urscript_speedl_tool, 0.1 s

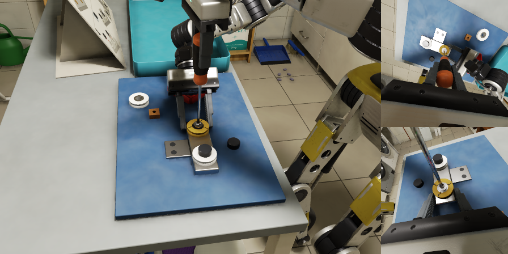R 25 498 596, 11 63 -77, -99 0 -14, 48. L 28 322 578, 0 100 0, -29 0 96, 29. Camera 530, 2 65 76, 100 -2 0

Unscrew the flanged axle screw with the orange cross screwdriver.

speedl(in_tool([0.000, 0.000, 0.000, 0.00, 0.00, 0.00]), a=5) # right
rq_move(168) # right
speedl(in_tool([-0.001, -0.001, 0.000, -0.06, 0.06, -2.04]), a=5) # left
rq_move(211) # left
